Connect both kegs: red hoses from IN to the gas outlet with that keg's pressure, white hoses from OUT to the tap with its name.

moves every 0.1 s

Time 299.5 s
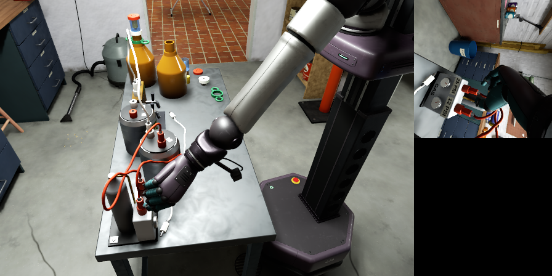C542 R470638353426563525470503405022t515522624i515572625m507543574r490540566l478539559e567534388

R532500535493520509500
R534502546492522508500
R535505554492522506500
R534506559492523504500
R533507562492523503500
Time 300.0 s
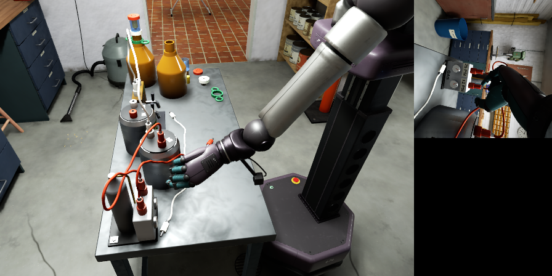C542 R484639371430559540444488418022t515522624i515572625m507543574r490540566l478539559e582535380

R531506564492523502500
R528506565492522501500
R525506566492523499500
R522505565492523498500
R520504564492523497500
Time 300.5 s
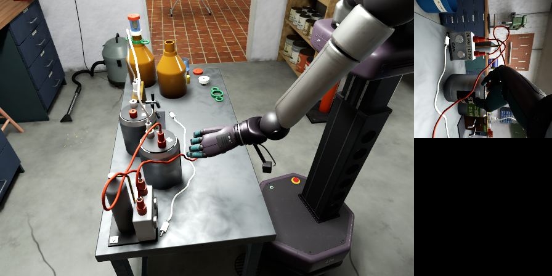C542 R496642398445565553421479443022t515522624i515572625m507543574r490540566l478539559e583533380

R517503562492523497500
R515503560493524496500
R512503557494524495500e482491510
R510503553494523495500e478491513
R508503550494523494500e476490515
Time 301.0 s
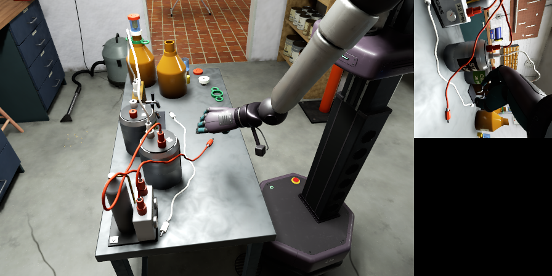C542 R503644423469573560405480475022t515522624i515572625m507543574r490540566l478539559e576529384

R507504547494523494500
R505504543495524494500
R504505539495524494500
R503506535496523493500
R503508532496523493500
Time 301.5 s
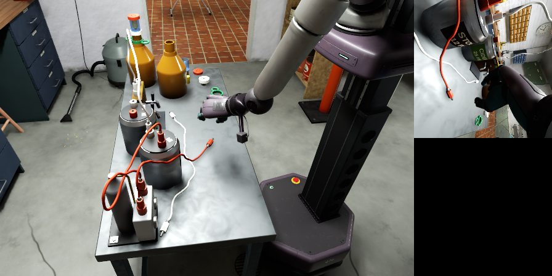C542 R506647441496579561401488510022t515522624i515572625m507543574r490540566l478539559e563525393

R502509528496523493500
R502511524497522493500
R502510519497519493500
R502509513498515494500
R502505508
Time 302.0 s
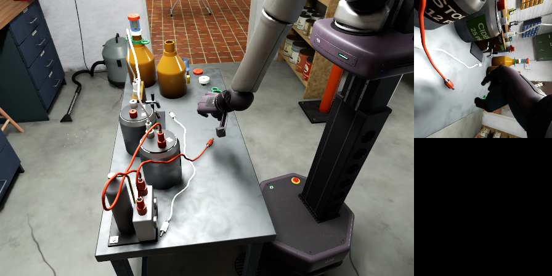C542 R507651450522581554408499539022t515522624i515572625m507543574r490540566l478539559e549523407

R502502504500505498500
hold
hold
R500500502
hold
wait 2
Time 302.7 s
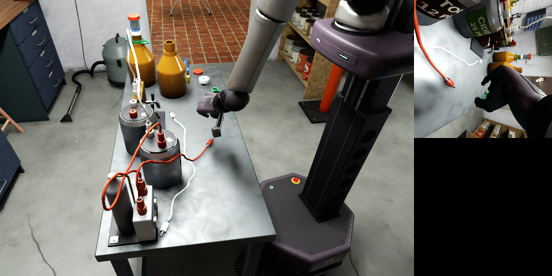C542 R508652450526581553410500543022t515522624i515572625m507543574r490540566l478539559e547524409

R495509492505500498500
R490520483510500496500
R485531474514500493500e491554493
R485535473516500492500
R489537479514500493500
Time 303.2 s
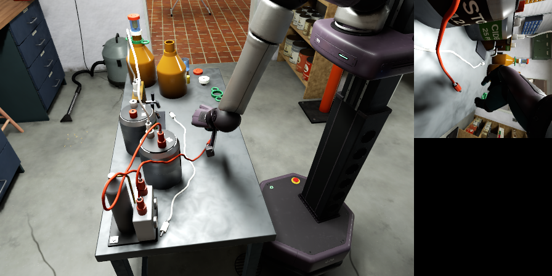C542 R503660444530571564410500543022t515522624i515572625m507543574r490540566l478539559e544538407

R495538488512500495500
R500536500507500497500
R504533508t500505500i500494500
R506530513t500503500i500497500
R507527514t501514497i502486497m500500498r500500498l501500499
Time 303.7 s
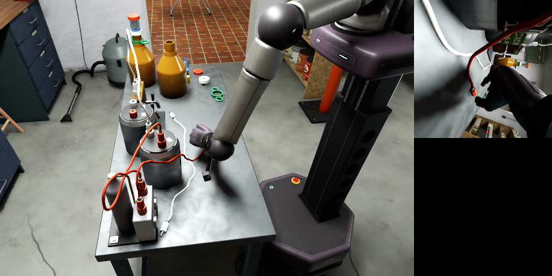C542 R503674443534562571410500543017t515525624i515569625m507543574r490540566l478539559e543558408

R505518510t500504500i500495500m499500500r500501500l501500500
R503509506r500500501
Rt499496501i499505501r500500501
Rt501511497i502488496m500501499r500500499l500500499
Rt502525491i504475490m500500497r500500497l500500497
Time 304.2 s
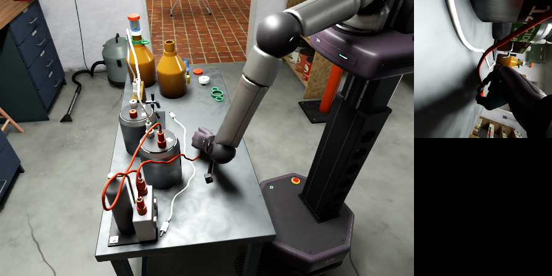C542 R504679445534562571410500543008t515531623i516562624m506543574r490540566l479539559e543562409

Rt500499501i499501501m500500501r500500501l500500501
Rt501509498i501493498m501500500r500501500l500500501
Rt503521492i504481492m500500498r500501498l500500499
Rt504531486i506471485r500500497
Rm500500497r500500497l501500497
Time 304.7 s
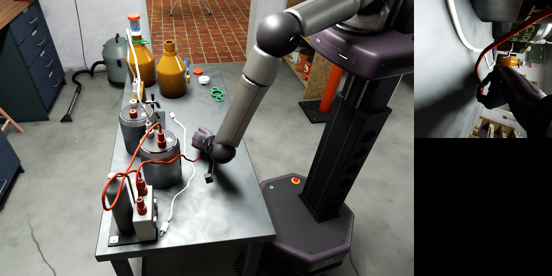C542 R504679445534562571410500543003t515534623i517560624m506543571r490541563l479540557e543562409

Ri504471486m500500497r500500497l501501498
Rm500500497l501501498
Rt504530487i506471486m500500497r500500497l500500498
Rt504529487m500500497l500500498
Rm500500497r500501497l500500498
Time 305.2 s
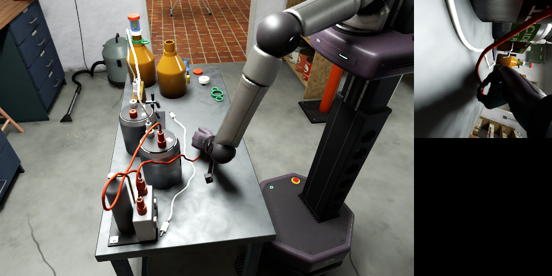C542 R504679445534562571410500543003t515534623i516560624m506544567r490541559l479540554e543562409

hold
R500497501500500502500m500501498r500501498l500501498
R501493501500499507500e507495490
R501488501499499513500e513490482
R501483500499498518500m500501499r499501499l500501499
